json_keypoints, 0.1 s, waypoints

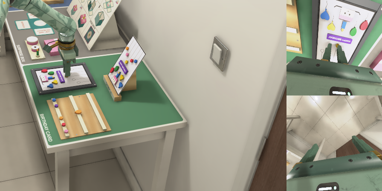R 537 -355 1046, 0 0 -100, 0 100 0, 110. L 252 669 863, 1 0 -100, -50 87 -1, 19. Base. Camera 675 -858 1941, -5 80 -60, 99 14 10
{"right": {"points": [537.1, -355.1, 1165.7, 537.1, -420.1, 1045.7, 537.2, -290.1, 1045.7]}, "left": {"points": [251.4, 668.9, 982.8, 242.5, 685.4, 862.7, 261.8, 651.8, 862.9]}, "base": [0.0, 0.0, 0.000]}

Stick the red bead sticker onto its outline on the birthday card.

{"right": {"points": [537.5, -355.4, 1165.2, 537.5, -420.3, 1045.2, 537.6, -290.3, 1045.2]}, "left": {"points": [266.8, 630.7, 992.8, 257.9, 647.2, 872.7, 277.2, 613.6, 872.9]}, "base": [0.2, 0.0, 0.000]}
